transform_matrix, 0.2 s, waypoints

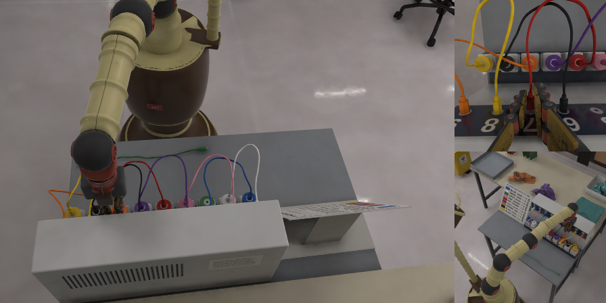R 800 35 937, -1 -1 -100, -26 96 -1, 12. Base. Camera 1243 292 1904, -57 1 -82, -10 99 8
matrix: -0.965 -0.262 -0.013 0.800 -0.262 0.965 -0.009 0.035 0.015 -0.005 -1.000 0.937; gripper: 0.012
base: 0.000 0.000 0.000

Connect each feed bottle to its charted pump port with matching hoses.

matrix: -0.964 -0.266 -0.003 0.806 -0.266 0.964 -0.005 0.038 0.004 -0.004 -1.000 0.939; gripper: 0.000
